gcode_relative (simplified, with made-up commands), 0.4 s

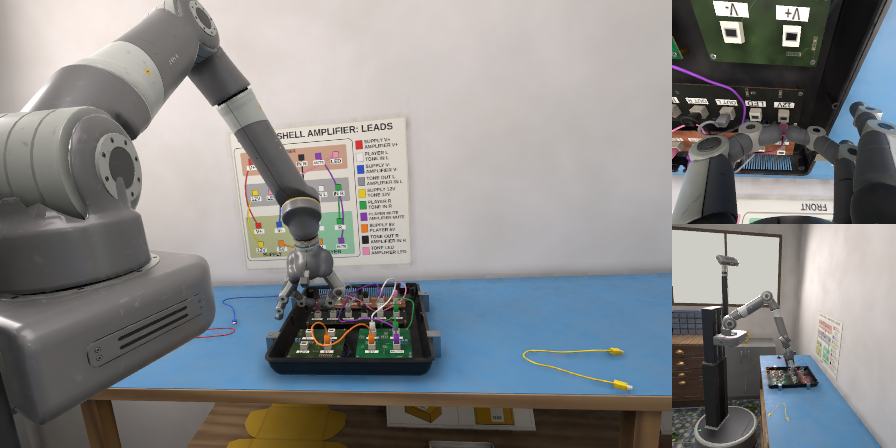R 611 87 54, 25 11 -96, -37 93 1, 4, tips 0 -15 158, 30 95 177, 0 12 160, -30 95 176. Base. Camera -128 -424 437, 85 50 -19, 49 -87 -8

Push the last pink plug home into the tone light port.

G91 G1 X-3.6 Y-17.4 Z13.5 A9.2 B3.3 C2.8 S0.0
